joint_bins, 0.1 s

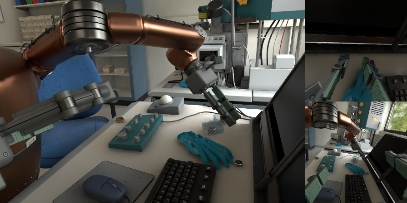R joints 43 65 -11 107 -40 52 -83, 585 -126 320, 16 99 -7, 89 -11 44, 138. L joints 130 2 126 93 -64 -72 91, 779 350 118, 66 -18 -73, -27 -96 -1, 35. Torso joints 179. Camera 812 -387 440, -35 87 -34, 93 35 -7

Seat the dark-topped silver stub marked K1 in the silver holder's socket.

128 128 128 128 128 128 128 255 127 119 131 129 133 135 134 66 127
